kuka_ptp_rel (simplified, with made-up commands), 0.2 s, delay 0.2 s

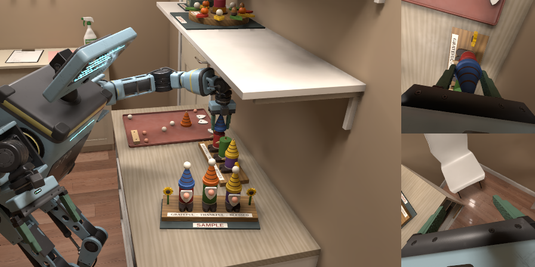R joints 151 101 -82 134 -93 98 -136, 367 -471 267, 55 -14 -82, -25 -97 0, 110. L joints 122 53 -82 72 -92 101 138, 586 437 140, -2 2 -100, 87 50 -1, 56. Torso joints 371. Base. Camera 840 -1062 920, -20 86 -48, 97 25 5

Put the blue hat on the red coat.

L: PTP_REL {A1 -0.83, A2 0.23, A3 -0.09, A4 0.34, A5 -0.19, A6 -0.86, A7 0.09}
L: GRIP(52.7)
